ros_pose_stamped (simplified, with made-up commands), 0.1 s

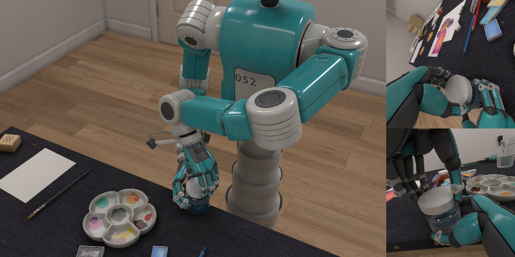R 281 -34 20, 37 83 -42, 92 -39 3, 43, tips 10 5 82, 16 58 83, 4 58 82, -7 28 37, -14 27 34. L 285 -32 63, 0 0 -100, -47 -88 0, 45, tips 10 -4 83, 14 -59 83, 3 -59 83, -8 -55 80, -19 -56 72. Camera 805 246 661, -69 -38 -61, -48 88 -1
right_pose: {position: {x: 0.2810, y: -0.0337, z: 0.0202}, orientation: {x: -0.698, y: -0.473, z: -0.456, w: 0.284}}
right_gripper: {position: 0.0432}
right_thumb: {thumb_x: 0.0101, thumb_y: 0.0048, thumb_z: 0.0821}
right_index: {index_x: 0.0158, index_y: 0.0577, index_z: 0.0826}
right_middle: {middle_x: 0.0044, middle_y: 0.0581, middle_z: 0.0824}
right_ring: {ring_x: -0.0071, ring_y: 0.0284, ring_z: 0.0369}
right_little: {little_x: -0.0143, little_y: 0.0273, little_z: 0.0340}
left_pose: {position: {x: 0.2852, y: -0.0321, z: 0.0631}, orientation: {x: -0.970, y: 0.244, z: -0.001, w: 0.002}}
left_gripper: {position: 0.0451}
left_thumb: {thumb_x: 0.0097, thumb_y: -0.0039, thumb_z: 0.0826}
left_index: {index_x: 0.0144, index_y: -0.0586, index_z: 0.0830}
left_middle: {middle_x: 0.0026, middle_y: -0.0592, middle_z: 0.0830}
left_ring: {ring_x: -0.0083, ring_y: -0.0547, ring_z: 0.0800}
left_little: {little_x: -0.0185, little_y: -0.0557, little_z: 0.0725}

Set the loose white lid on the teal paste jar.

right_pose: {position: {x: 0.2809, y: -0.0340, z: 0.0203}, orientation: {x: -0.698, y: -0.474, z: -0.456, w: 0.284}}
right_gripper: {position: 0.0285}
right_thumb: {thumb_x: 0.0110, thumb_y: 0.0268, thumb_z: 0.0791}
right_index: {index_x: 0.0148, index_y: 0.0467, index_z: 0.0826}
right_middle: {middle_x: 0.0040, middle_y: 0.0471, middle_z: 0.0805}
right_ring: {ring_x: -0.0068, ring_y: 0.0282, ring_z: 0.0370}
right_little: {little_x: -0.0137, little_y: 0.0265, little_z: 0.0341}
left_pose: {position: {x: 0.2851, y: -0.0323, z: 0.0631}, orientation: {x: -0.970, y: 0.244, z: -0.001, w: 0.002}}
left_gripper: {position: 0.0302}
left_thumb: {thumb_x: 0.0107, thumb_y: -0.0279, thumb_z: 0.0786}
left_index: {index_x: 0.0124, index_y: -0.0456, index_z: 0.0820}
left_middle: {middle_x: 0.0030, middle_y: -0.0502, middle_z: 0.0820}
left_ring: {ring_x: -0.0073, ring_y: -0.0507, ring_z: 0.0800}
left_little: {little_x: -0.0185, little_y: -0.0550, little_z: 0.0723}
